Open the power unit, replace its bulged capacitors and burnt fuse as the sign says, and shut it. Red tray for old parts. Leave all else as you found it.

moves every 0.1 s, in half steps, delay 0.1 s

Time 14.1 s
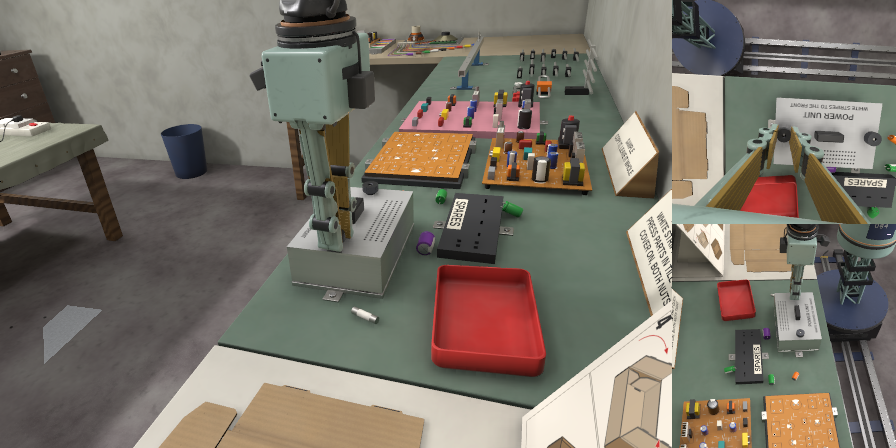C528 R500579396500600500540500591024e455388370

R500496500500420502500
R500494500500424500500
R500496500500452498500
hold
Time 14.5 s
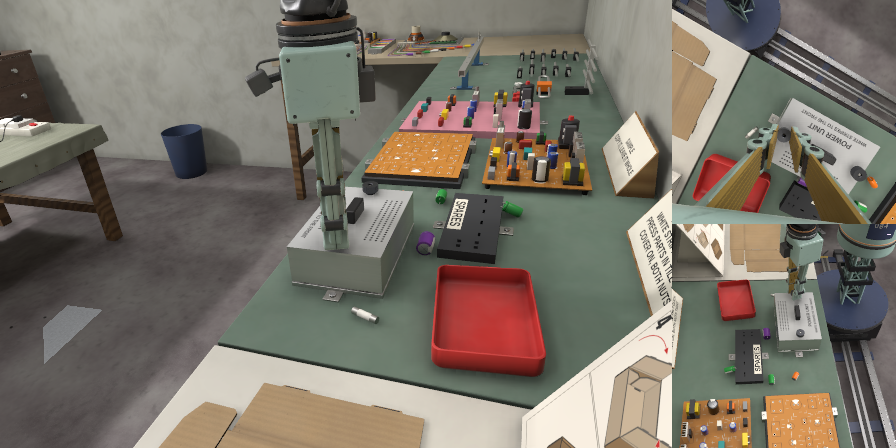C528 R500579396500600500491500600024e455388370

R500500500500498500500
hold
hold
R500498500
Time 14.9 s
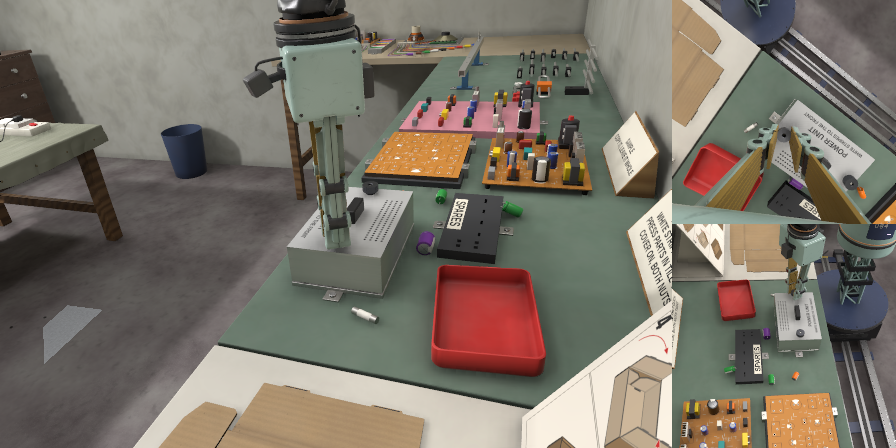C528 R500579396500600500483500599024e455388370

R500496500
R500490500500504500500
R498486500500512500500
R496484499500528500500
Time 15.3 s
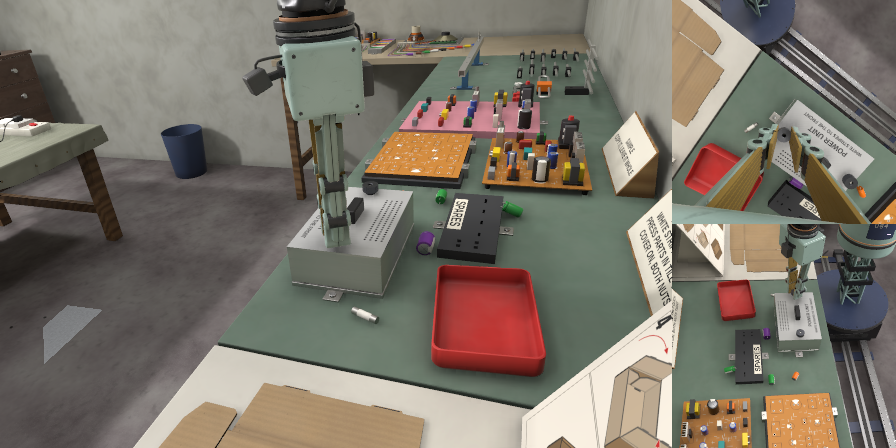C528 R500578396500600500484500599024e454387370

R495488497500546500500
R495496495500560500500
R493500495500568502500
R493502495498570502500
